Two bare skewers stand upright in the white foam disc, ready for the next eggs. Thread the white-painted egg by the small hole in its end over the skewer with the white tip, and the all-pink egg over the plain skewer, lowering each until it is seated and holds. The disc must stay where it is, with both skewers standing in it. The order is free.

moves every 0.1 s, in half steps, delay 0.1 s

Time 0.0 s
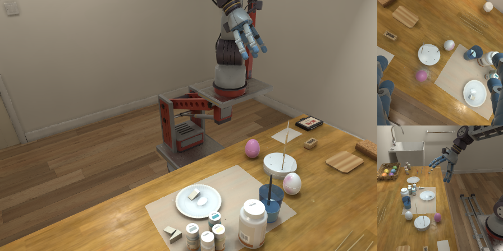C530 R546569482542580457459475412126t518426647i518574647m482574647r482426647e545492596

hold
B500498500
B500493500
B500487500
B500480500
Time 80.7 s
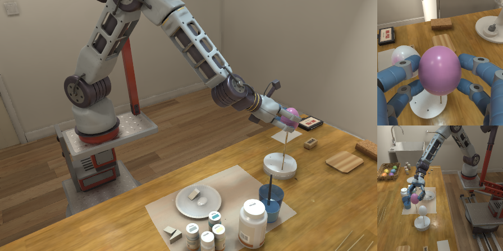C530 R570615446580555525530499405043t519470646i518529646m482529646r482471646e459516463

Ri501476492m501476492r501525492
Ri501476492m501476492r501525492
Ri501476492m501476492r501525492
R500502500i501476492m501476492r501525492
Ri501476492m501476492r501525492
Ri501476492m501476492r501525492
Ri501476492m501476492r501525492
Ri501476492m501476492r501525492
Ri501476492m501476492r501525492
R502500501i501476492m501476492r501525492
R508488502i501476492m501476492r501525492
R520474506i501476492m501476492r501525492
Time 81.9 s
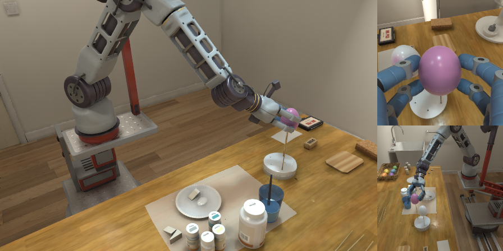C530 R570615446580555525530499405043t519470646i518529646m482529646r482471646e459516463

R534470513i501476492m501476492r501525492
R547478518i501476492m501476492r501525492
R546488515i501476492m501476492r501525492
R537496510i501476492m501476492r501525492
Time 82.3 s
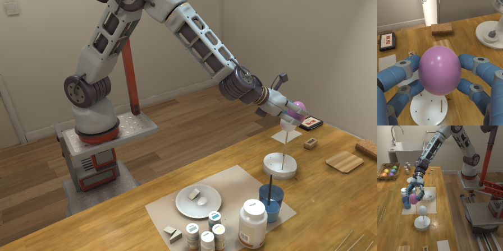C530 R578610449580555525530499405043t519470646i518529646m482529646r482471646e461517465

R519500507i501476492m501476492r501525492
R505500503i501476492m501476492r501525492
R500498500i501476492m501476492r501525492
Ri501476492m501476492r501525492
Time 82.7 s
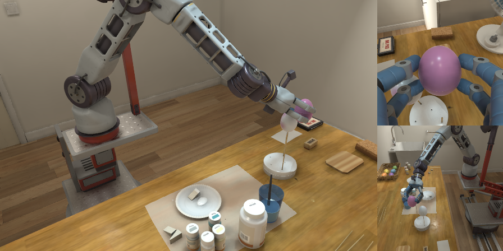C530 R581610450580555525530499405043t519470646i518529646m482529646r482471646e463518465

R496500498i501476492m501476492r501525492
R481502493i501476492m501476492r501525492
R464502486i501476492m501476492r501525492
R455506483i501476492m501476492r501525492
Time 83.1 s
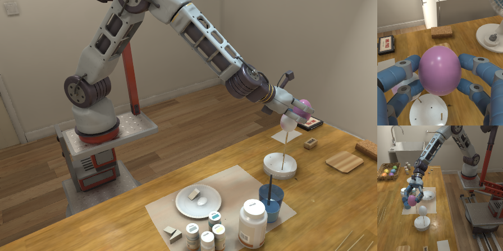C530 R578610449580555525530499405043t519470646i518529646m482529646r482471646e461516465

R454512485502500501500i501476492m501476492r501525492
R465518489i501476492m501476492r501525492
R480520492i501476492m501476492r501525492
R491516495i501476492m501476492r501525492
